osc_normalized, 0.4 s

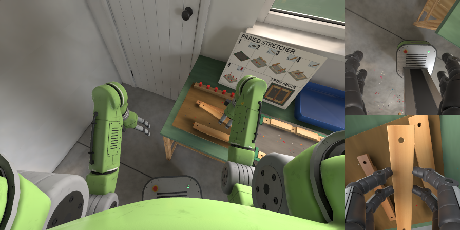R 411 -292 89, 1 1 -100, -73 68 0, 29, tips 18 -22 146, 18 23 146, -18 23 146, -18 -22 146. L 352 164 146, 0 0 -100, 0 -100 0, 126, tips 18 74 147, 18 -74 147, -18 -74 147, -18 74 147. Base. Camera 96 -4 741, 48 -2 -88, -5 -100 0

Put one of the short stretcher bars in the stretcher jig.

[-0.292, -0.527, -0.002, 0.003, 0.003, -0.415, 0.78, 0.000, 0.000, 0.000, 0.000, 0.000, 0.000, 0.000, 0.000, 0.000, 0.000, 0.000, 0.000, 0.000, -0.002, 0.000, 0.000, 0.000, 0.000, -1.00, 0.000, 0.000, 0.000, 0.000, 0.000, 0.000, 0.000, 0.000, 0.000, 0.000, 0.000, 0.000, 0.000, 0.000, 0.000]
